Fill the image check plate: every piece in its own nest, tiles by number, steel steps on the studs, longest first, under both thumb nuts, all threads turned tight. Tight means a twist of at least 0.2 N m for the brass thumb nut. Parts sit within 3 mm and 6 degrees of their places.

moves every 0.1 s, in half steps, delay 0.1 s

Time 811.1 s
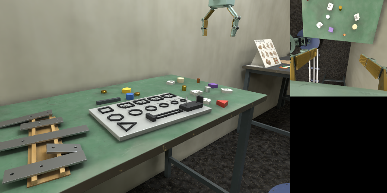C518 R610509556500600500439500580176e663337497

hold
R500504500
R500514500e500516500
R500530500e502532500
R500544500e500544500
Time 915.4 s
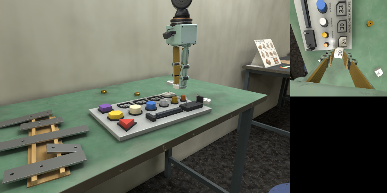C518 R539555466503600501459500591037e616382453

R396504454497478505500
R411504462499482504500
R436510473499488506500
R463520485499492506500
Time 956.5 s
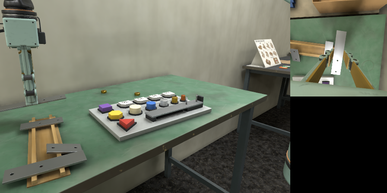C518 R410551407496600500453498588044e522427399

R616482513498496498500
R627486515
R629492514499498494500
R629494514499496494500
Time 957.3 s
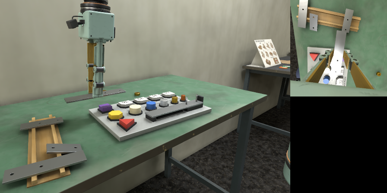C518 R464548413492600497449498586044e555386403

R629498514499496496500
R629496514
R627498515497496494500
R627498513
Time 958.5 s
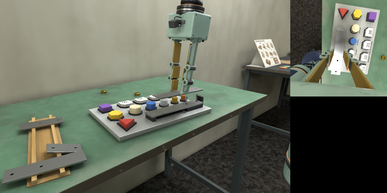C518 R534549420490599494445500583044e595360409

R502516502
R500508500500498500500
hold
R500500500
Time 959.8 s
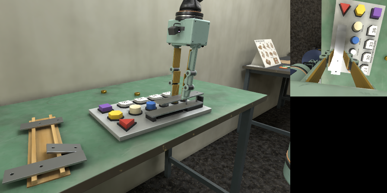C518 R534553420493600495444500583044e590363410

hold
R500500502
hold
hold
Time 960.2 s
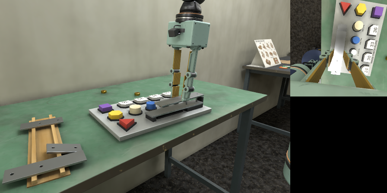C518 R535554420493600495444500583044e589363411

hold
R500502500
R500508500
R500518500
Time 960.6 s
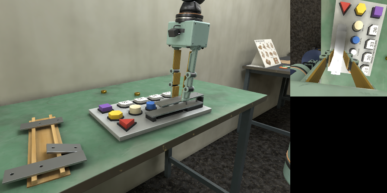C518 R535555421493600495444500583044e589364411

R500522500
R500520500
R500514500
R500508500
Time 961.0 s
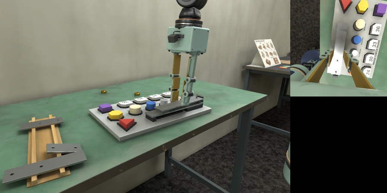C518 R534559421493600495444500583044e584366412

R500504500
hold
hold
hold
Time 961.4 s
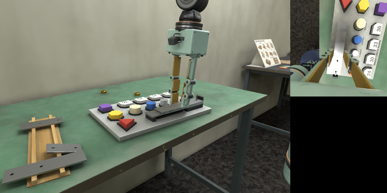C518 R534561421492600495444500583044e583367413

R500502500500500500522
hold
hold
hold
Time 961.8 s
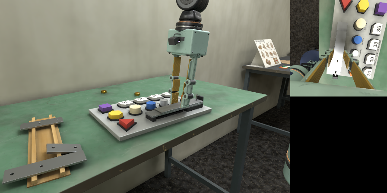C518 R534561421492600495444500583050e583367413

hold
hold
R500494498
R500484498
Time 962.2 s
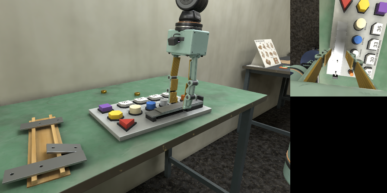C518 R534561421492600495444500583066e583367413

R493474493
R480468481
R460472463502502498500
R438482442
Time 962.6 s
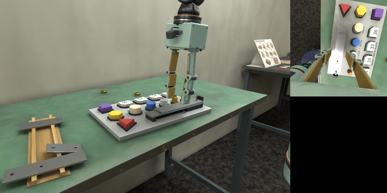C518 R531555418492600495444500583066e587364410

R419492428502504498500
R409498417500504498500
R404500412500504498500
R402500411
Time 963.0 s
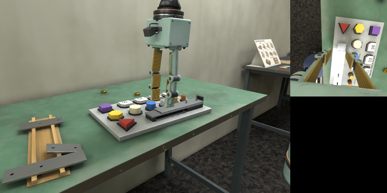C518 R514553402495600497447500585066e580367399

R403500408498502500500
R401502409498504500500
R401502407
R401502409498504502500
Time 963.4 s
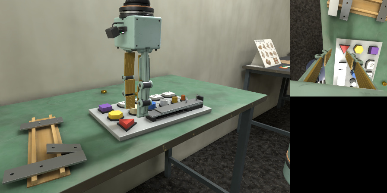C518 R493553383498600499449500586066e569374387

R402500411498504502500
R401502409498504502500
R401502409498504500500
R401502409
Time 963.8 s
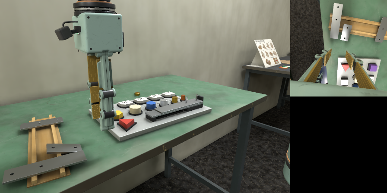C518 R472553363500600501452499588066e557384376

R404504414496502503500
R416502422496504503500
R432510440
R454524460
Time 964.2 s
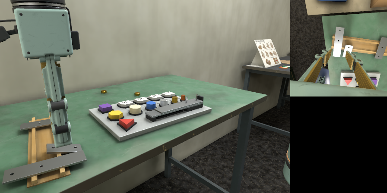C518 R453553346502600501454500589066e546396365

R474532479497500505500
R488534490
R495528497
R498516500
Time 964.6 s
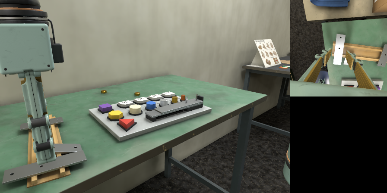C518 R448560341501600501454500589066e540404361

R500506500
hold
hold
hold
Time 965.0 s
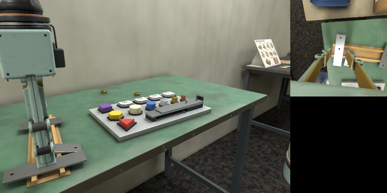C518 R448561341500600500454500589066e540404361

R498500500
R496498499
R487498494
R480500490
R482504489500498500500
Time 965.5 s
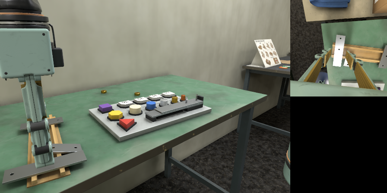C518 R447560341500600500454500589066e539405361

R489504494
R493500497
R496500499500500500500
hold
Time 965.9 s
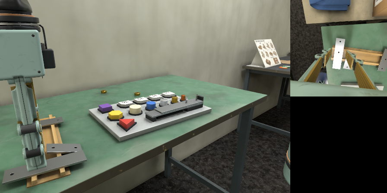C518 R444561339500600500453500588066e537407360

hold
hold
R500504500500500500492
R500508502
R500518502
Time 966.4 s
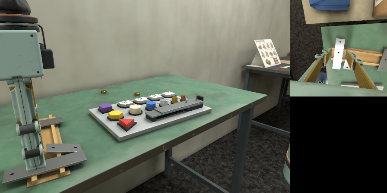C518 R444561339500600500453500588066e537408360

R500526502
R500528500
R500520500
R500510500
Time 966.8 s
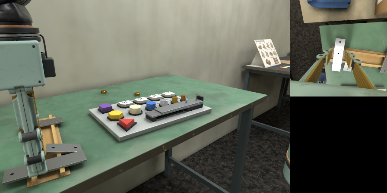C518 R444566339501600500453500588058e535410360

R500504500
hold
hold
R500500500500500502473
hold
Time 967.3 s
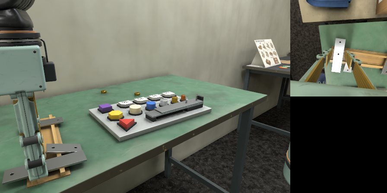C518 R444568339500600500453500588058e535411360

R500500500500500500500
R500500500
hold
hold
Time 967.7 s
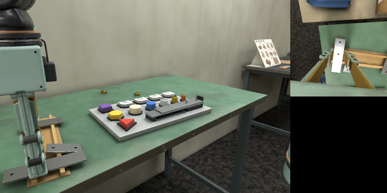C518 R444568339500600500453500588044e535411360

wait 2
R500496500
R500486500
R507466505500506500500
R517440515500514500500
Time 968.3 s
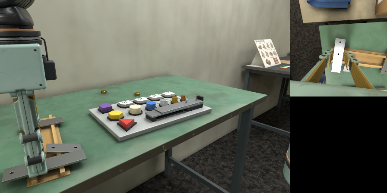C518 R444566339500600500454500589044e535410360

R534426530500530500500
R554426549500548498500
R571444562499562496500
R583464572499570496500
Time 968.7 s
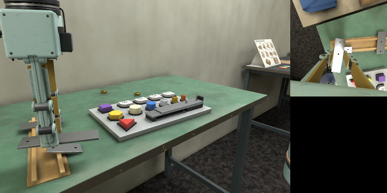C518 R453552347498600499480500598044e545398365

R586482577501574496500
R588492577501576494500
R590496579503578493500
R590498579503578493500
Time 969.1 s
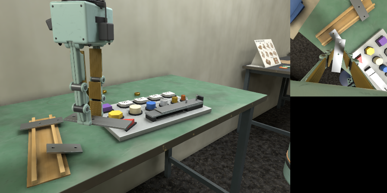C518 R471549363498600499535502593044e557384374

R590498579501578496500
R590498579501578496500
R590498579501578494500
R590498579501578494500
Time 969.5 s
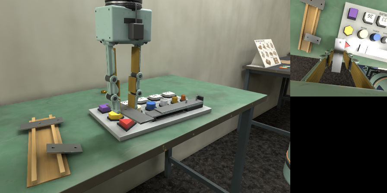C518 R491548380498600499582503558044e568375383

R588500579501576494500
R590498579501576496500
R590498579503578495500
R590498579503578495500
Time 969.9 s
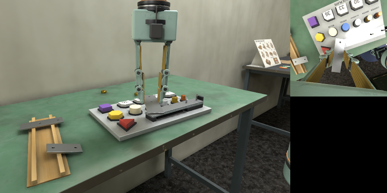C518 R510549397498600499600502503044e578368393

R588498577501578496500
R590498579501578494500
R588498577501576494500
R583500572503570495500
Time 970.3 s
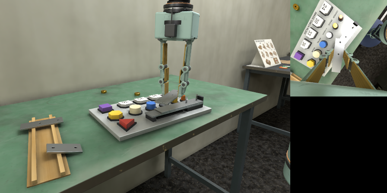C518 R529548414498600498585501447044e588363402

R566500559503558495500
R546502540503540495500
R525508524503522495500
R512516510504510497500
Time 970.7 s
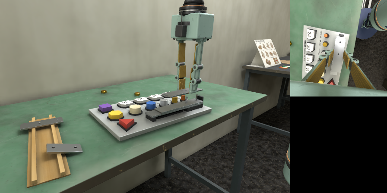C518 R542549425499600499559500419044e595360409

R503518504502504498500
R500512502
R500504502500500500500
hold
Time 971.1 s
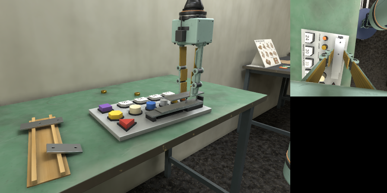C518 R543552426501600500556499417044e592362411

hold
hold
R498500500
R498502500498500502500
R500506500
